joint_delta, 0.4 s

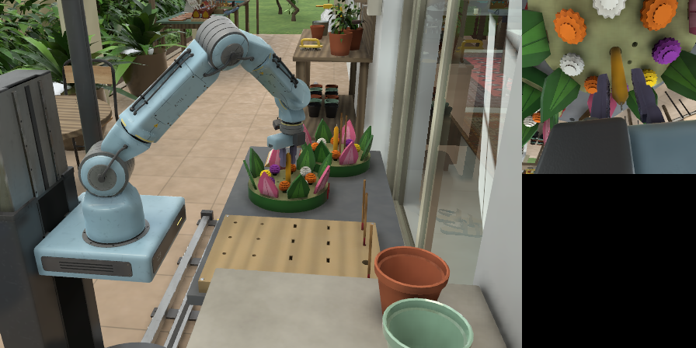R joints -12 41 37 99 -46 60 90, 485 310 80, -1 0 -100, -70 -71 0, 26. Torso joints 483. Base. Camera 576 -1049 629, -12 91 -40, 99 13 -1

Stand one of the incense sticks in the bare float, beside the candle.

R505482507490508528477500 B500500500
